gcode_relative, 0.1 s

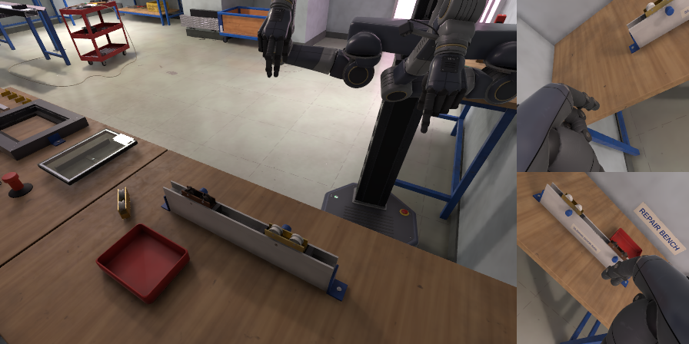R 362 -417 308, 0 0 -100, 100 0 0, 96, tips 15 -12 123, 24 105 124, 6 106 125, -10 40 66, -22 39 60. L 424 -34 242, 0 0 -100, -100 0 0, 72, tips 15 12 123, 16 -106 124, 6 -44 74, -10 -40 66, -21 -39 60. Base. Camera 1111 -197 575, -71 -28 -65, -35 94 -2

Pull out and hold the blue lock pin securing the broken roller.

T1 G91 G1 X0.7 Y-1.4 Z-0.7
T2 G91 G1 X0.6 Y-0.9 Z-0.3 A0.0 B0.0 C0.0 S71.7
M100 (base) 14.0 -14.6 0.0
